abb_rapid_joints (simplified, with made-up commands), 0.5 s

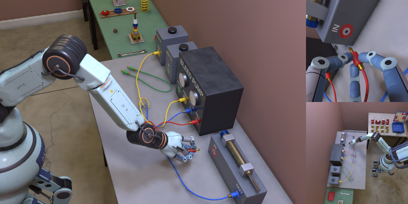R joints 22 38 101 -64 -28 -137, 642 -164 931, 75 12 -65, -64 -9 -76, 13, tips 0 -17 147, 12 5 146, -14 3 146. Torso joints 278. Base. Camera 363 -894 1931, 13 70 -70, 99 -17 1
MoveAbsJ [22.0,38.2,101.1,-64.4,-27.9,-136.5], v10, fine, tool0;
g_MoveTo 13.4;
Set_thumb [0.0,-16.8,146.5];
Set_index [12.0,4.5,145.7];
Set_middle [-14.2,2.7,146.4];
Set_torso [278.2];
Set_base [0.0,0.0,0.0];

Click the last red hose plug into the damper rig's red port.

MoveAbsJ [21.8,44.4,92.7,-64.6,-28.0,-136.3], v100, fine, tool0;
g_MoveTo 0.0;
Set_thumb [0.0,-17.1,146.3];
Set_index [-3.0,1.2,138.6];
Set_middle [2.7,1.0,138.5];
Set_base [0.2,0.0,0.0];
